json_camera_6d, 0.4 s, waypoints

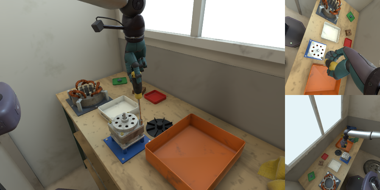R -19 -49 550, 25 96 9, -25 -2 97, 33, tips 15 23 124, 24 70 125, 6 71 125, -10 42 56, -22 42 51. Base. Camera 1360, -5 -86 -51
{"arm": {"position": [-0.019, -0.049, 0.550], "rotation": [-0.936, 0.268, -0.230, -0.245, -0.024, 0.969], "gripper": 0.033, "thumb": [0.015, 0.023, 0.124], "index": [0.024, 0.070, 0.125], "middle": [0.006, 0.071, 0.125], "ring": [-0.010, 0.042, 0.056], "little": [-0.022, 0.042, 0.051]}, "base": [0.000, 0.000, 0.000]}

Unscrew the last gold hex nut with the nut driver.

{"arm": {"position": [-0.019, -0.047, 0.548], "rotation": [-0.086, 0.568, -0.819, -0.852, 0.383, 0.356], "gripper": 0.019, "thumb": [0.015, 0.038, 0.120], "index": [0.023, 0.061, 0.123], "middle": [0.006, 0.062, 0.122], "ring": [-0.010, 0.043, 0.056], "little": [-0.021, 0.041, 0.051]}, "base": [0.000, -0.001, -0.001]}
